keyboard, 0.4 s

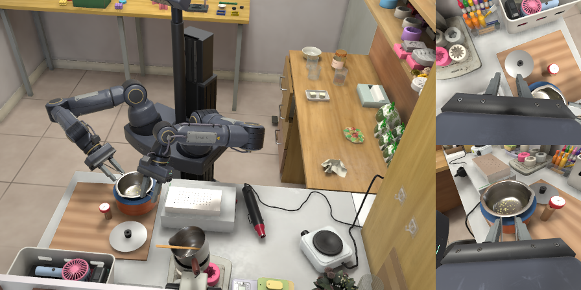R -350 1066 1066, 70 55 -46, -55 0 -83, 33. L -199 979 881, -24 87 -43, -87 0 49, 34. Base. Camera 1165, 2 65 76, 100 -3 0

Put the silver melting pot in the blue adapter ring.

R> d1 z22
